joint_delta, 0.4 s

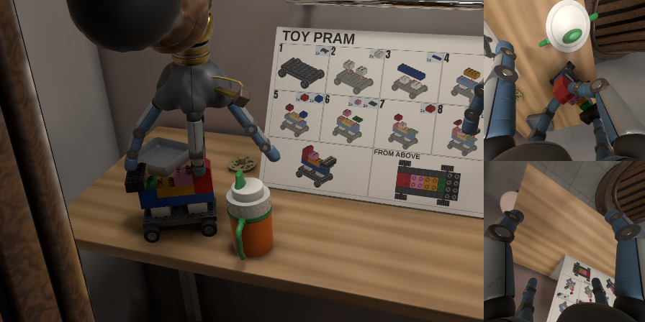R joints 70 38 -90 97 38 -95 -66, 604 -336 220, 0 0 -100, 0 100 0, 195, tips 0 -110 179, 109 0 179, 0 109 179, -109 0 179. L joints -85 46 124 105 -41 -78 1, 455 182 129, -4 5 -100, -76 -64 0, 29, tips 0 23 178, 126 0 173, 0 -26 178, -115 0 177. Torso joints 627. Base. Camera -314 -594 716, 66 58 -48, 62 -78 -10

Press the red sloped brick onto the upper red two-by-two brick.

R501500500500500500500500 L498508494521494485494534t500520500i514500490m500480500r482500491 B500500500
